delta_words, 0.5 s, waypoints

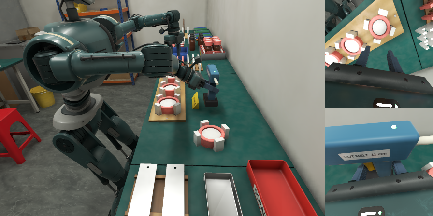R 204 390 773, 87 49 -7, -1 -13 -99, 57. L 49 327 1106, 1 100 -1, 77 0 63, 46. Base. Camera 513, -4 52 85, 100 8 0

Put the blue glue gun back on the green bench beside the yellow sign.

R right 6 down 41 near 2 tipaway 0 close 2 L right 0 tipaway 0 B500500500
